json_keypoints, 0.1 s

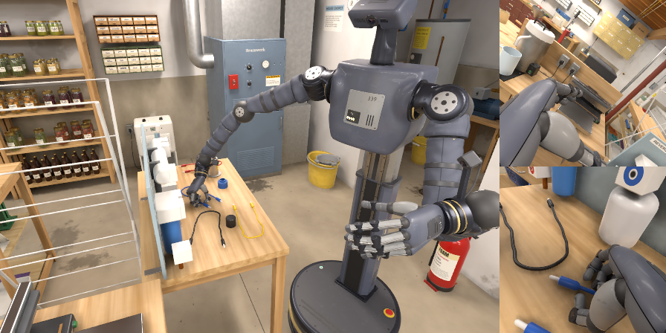R 447 -519 -3, -2 45 -89, 99 14 5, 12, tips 18 28 106, 17 66 107, 7 43 74, -10 40 66, -21 39 59. L 577 265 425, 29 -93 -24, -96 -28 -9, 96, tips 15 12 123, 21 -106 124, 4 -106 125, -13 -107 122, -28 -104 102. Base. Camera 1037 471 766, -59 -67 -45, -75 67 -1
{"right": {"points": [449.8, -573.8, 104.1, 431.7, -521.6, -3.5, 462.9, -517.1, -2.0], "thumb": [17.9, 28.0, 106.1], "index": [17.4, 65.7, 107.4], "middle": [6.6, 43.5, 74.0], "ring": [-9.8, 40.4, 66.0], "little": [-21.4, 38.8, 59.3]}, "left": {"points": [541.5, 376.1, 453.6, 521.3, 248.7, 419.8, 632.2, 281.2, 430.5], "thumb": [15.0, 12.0, 123.1], "index": [21.1, -105.6, 124.2], "middle": [4.0, -106.2, 125.3], "ring": [-12.6, -106.9, 121.5], "little": [-28.1, -104.4, 102.2]}, "base": [0.0, 0.0, 0.000]}

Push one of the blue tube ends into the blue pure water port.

{"right": {"points": [449.8, -573.0, 102.0, 433.6, -520.5, -5.6, 461.0, -516.5, -4.2], "thumb": [17.0, 32.1, 105.9], "index": [17.4, 61.7, 107.4], "middle": [6.5, 43.5, 74.1], "ring": [-9.9, 39.8, 65.4], "little": [-20.9, 38.8, 58.8]}, "left": {"points": [542.2, 375.7, 453.2, 522.0, 248.4, 419.4, 632.9, 280.8, 430.1]}}
